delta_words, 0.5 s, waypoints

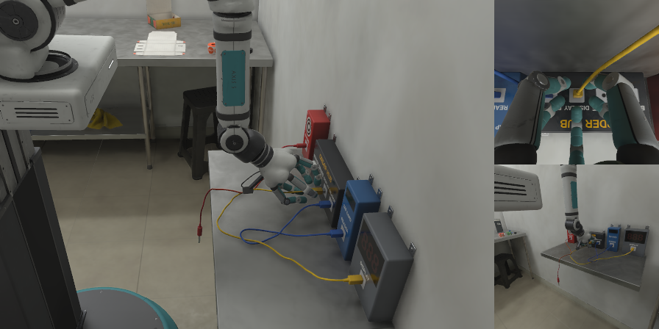R 181 653 879, 76 64 8, 45 -62 64, 41, tips 0 -28 147, 27 -9 147, 16 23 147, -17 23 146, -26 -8 147. Camera 1511, 2 55 83, 100 -4 0

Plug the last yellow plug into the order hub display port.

R right 1 down 2 away 3 close 32t500514500i483506500m490486500r511485500l513504500
